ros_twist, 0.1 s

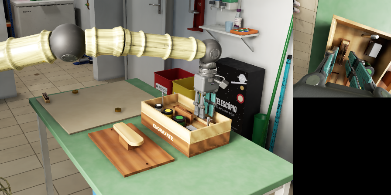R 969 -558 109, -1 0 -100, -99 -13 1, 32. Camera 291 -1533 633, 38 85 -37, 91 -41 0

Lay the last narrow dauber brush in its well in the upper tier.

twist: {linear: {x: -0.111, y: 0.134, z: 0.072}, angular: {x: 0.00, y: 0.00, z: 0.00}}
gripper: {position: 0.032}
